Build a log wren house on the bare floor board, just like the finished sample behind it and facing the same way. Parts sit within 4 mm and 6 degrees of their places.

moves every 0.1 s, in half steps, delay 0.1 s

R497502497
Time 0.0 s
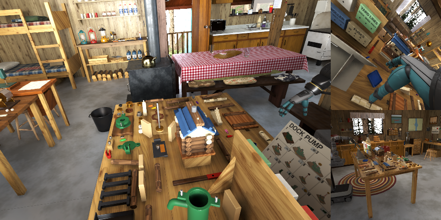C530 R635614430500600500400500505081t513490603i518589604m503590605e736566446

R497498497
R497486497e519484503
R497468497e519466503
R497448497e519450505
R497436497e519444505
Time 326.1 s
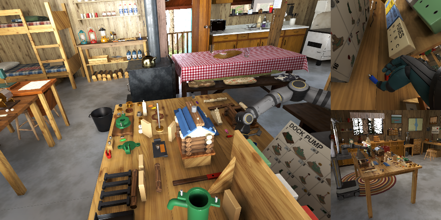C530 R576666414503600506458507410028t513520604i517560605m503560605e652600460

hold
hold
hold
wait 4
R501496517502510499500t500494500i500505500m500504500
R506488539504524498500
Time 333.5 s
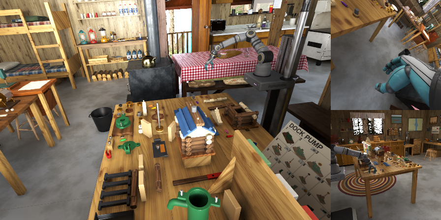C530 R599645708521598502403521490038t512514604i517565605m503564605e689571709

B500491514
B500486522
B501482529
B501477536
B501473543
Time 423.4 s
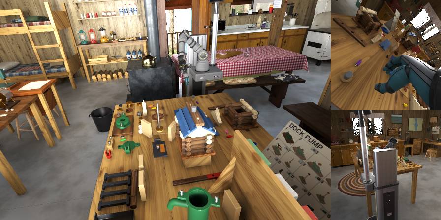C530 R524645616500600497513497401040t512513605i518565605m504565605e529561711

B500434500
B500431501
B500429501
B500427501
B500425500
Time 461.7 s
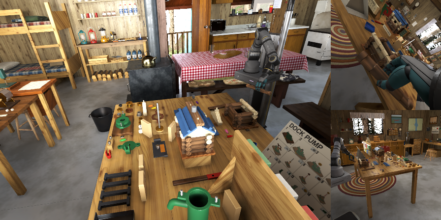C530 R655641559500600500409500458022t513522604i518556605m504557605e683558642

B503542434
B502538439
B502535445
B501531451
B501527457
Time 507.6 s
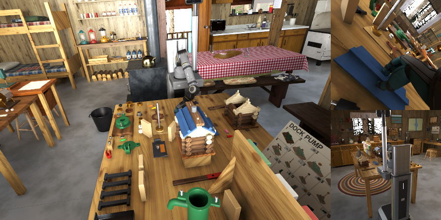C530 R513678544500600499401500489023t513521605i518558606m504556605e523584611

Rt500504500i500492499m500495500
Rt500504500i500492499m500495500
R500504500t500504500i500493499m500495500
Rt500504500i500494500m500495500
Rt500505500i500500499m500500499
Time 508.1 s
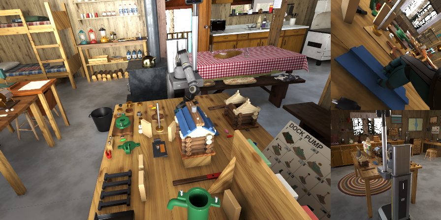C530 R513678544500600500401500488012t513525605i518550605m504550606e523584611

Rt500502499i500499499m500499499
Rt500509497i500495498m500497498
Rt501514495i499490497m500494498
R500498500t502518494i499488496m500493497
R500480500
R500454500
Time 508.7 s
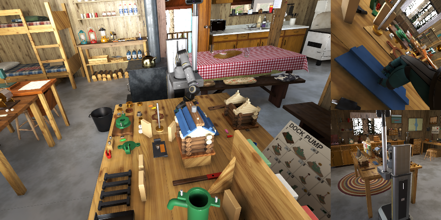C530 R513678544500600500401500488009t513527604i517549605m503549605e523584611

R500422500
R498396501
R498372501
R498352501e489432541
R499338498e489434546
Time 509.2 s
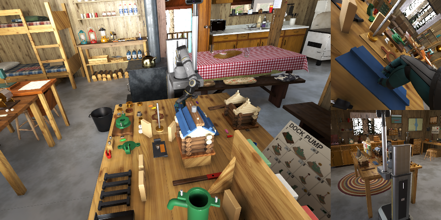C530 R513661544500600499401500488009t513527604i517549605m503549605e522573617

R500330500e491440545
R503326501500498500500
R510328509501494497500
R536344524503478492500
R565368542507460486500
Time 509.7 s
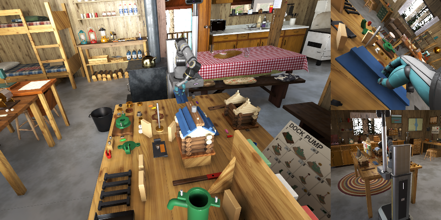C530 R515625545502600499401501485009t513527604i517549605m503549605e521561627

R597410561511440480500
R617448572513428475500
R628478578517422473500
R634492580519418473500
R636498581521418474500
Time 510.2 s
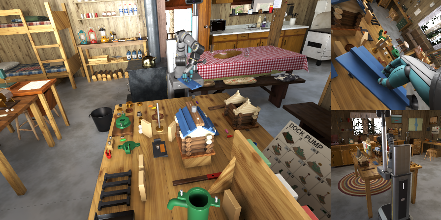C530 R534613557513599510416516448009t513527604i517549605m503549605e523550643

R638502581524418475500
R640502580526418478500e503492518
R640502580527418482500
R641502577531418485500
R639502578532418489500t501517494m501494498
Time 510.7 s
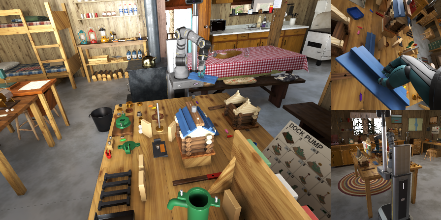C530 R562613574515593534458537417009t513527604i517549605m503549605e524548647

R632502572531424491500
R619502567527430493500
R600500558524442494500
R583500548520452496500
R554500531514468496500
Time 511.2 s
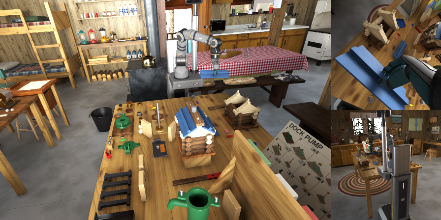C530 R587613588496583555504555417009t513527604i517549605m504549605e528552639

hold
hold
hold
hold
hold
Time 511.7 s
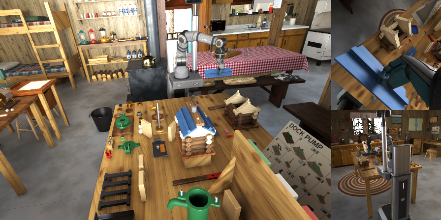C530 R590613591493582557511558419009t513527604i517549605m504549605e530554637

hold
B499500500
B490500500
B475500499
B460500499
B454500499
B457500499
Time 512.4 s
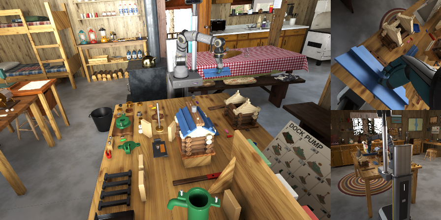C530 R589613602493582557511558419009t513527604i517549605m504549605e528554650

B468500499
B485501499
B496506500
B499514500
B496525500
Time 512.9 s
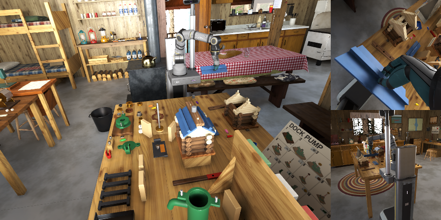C530 R589613612493581558511558419009t513527604i517549605m504549605e529554659

B494535499
B492544499
B491551500
B490558500
B489564499
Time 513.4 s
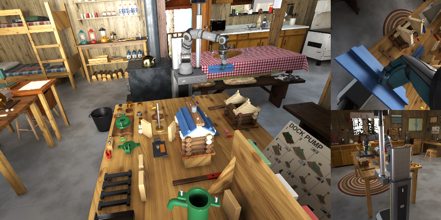C530 R608613618493582557511558419009t513527604i517549605m504549605e551554666

B488569499
B487571499
B487572500
B487572499
B488571499
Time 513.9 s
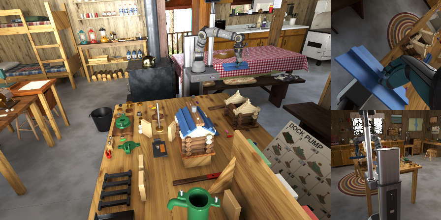C530 R643613629493582557511558419009t513527604i517549605m504549605e586554677

B488567499
B489562500
R496498500 B490555500
B491548500
B493540499
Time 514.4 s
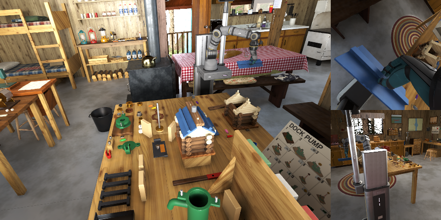C530 R674613638493582557510558419009t513527604i517549605m504549605e615554686

B495531499
B496521500
B498511500
B499504498
B500504493
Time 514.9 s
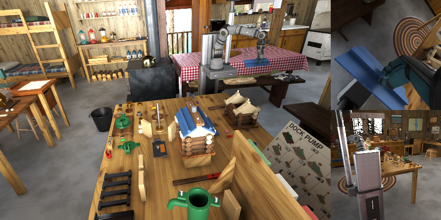C530 R685613642493582557510558419009t513527604i517549605m504549605e624553689

B500508486
B501514478
B501519471
B501523464
B501527458
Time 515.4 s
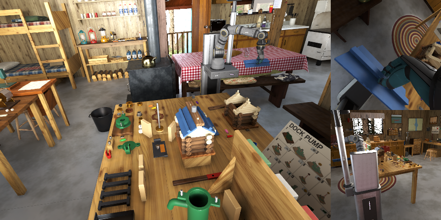C530 R684613638497582558505558418009t513527604i517549605m504549605e628554689

B501531451
B501535445
B502538440
B503541435
B503545430
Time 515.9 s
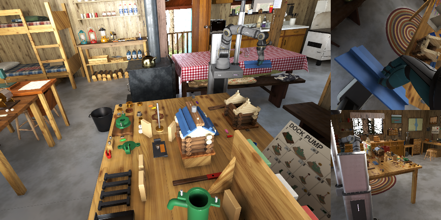C530 R681613626510582557487558419009t513527604i517549605m504549605e636554688

B503548425
B503550421
B504552418
B504554415
B505555413
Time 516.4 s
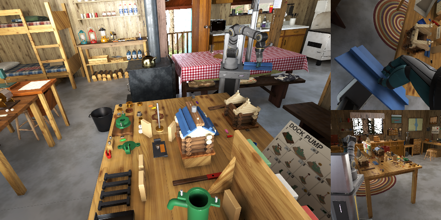C530 R673613614524582553468558425009t513527604i517549605m504549605e647554684

B505556411
B505557410
B504558409
B505557409
B505557410
